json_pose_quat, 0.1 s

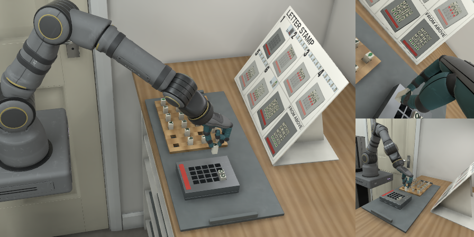R 553 -140 90, -1 0 -100, 100 -2 -1, 3, tips 13 26 105, 13 47 106, 5 37 54. Base. Camera 231 -1017 913, 19 76 -63, 98 -22 3
{"arm": {"position": [0.553, -0.140, 0.090], "rotation": [0.003, -0.715, -0.700, 0.001], "gripper": 0.003, "thumb": [0.013, 0.026, 0.105], "index": [0.013, 0.047, 0.106], "middle": [0.005, 0.037, 0.054]}, "base": [0.000, 0.000, 0.000]}

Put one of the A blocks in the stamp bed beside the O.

{"arm": {"position": [0.554, -0.179, 0.086], "rotation": [0.000, -0.717, -0.697, 0.001], "gripper": 0.000, "thumb": [0.014, 0.038, 0.101], "index": [0.015, 0.036, 0.102], "middle": [0.005, 0.038, 0.053]}}
